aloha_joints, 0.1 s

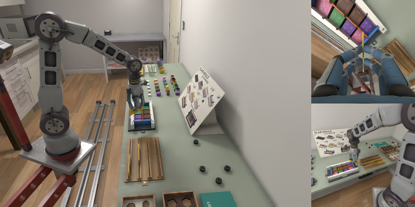R joints 46 6 121 0 53 65, 598 -296 146, 0 0 -100, -35 -94 0, 0, tips 18 -6 146, 18 8 146, -18 7 146, -18 -7 146. Torso joints 296. Base. Camera -228 -739 708, 80 32 -50, 36 -93 -1
[0.806, 0.113, 2.110, 0.000, 0.922, 1.126, 0.00, 0.018, -0.006, 0.146, 0.018, 0.008, 0.146, -0.018, 0.007, 0.146, -0.018, -0.007, 0.146, 0.296, 0.000, 0.000, 0.000]

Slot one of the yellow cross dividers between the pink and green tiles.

[0.725, 0.157, 2.056, 0.001, 0.932, 1.389, 0.00, 0.018, 0.010, 0.137, 0.018, -0.017, 0.132, -0.018, -0.015, 0.133, -0.018, 0.015, 0.133, 0.296, 0.000, 0.000, 0.000]
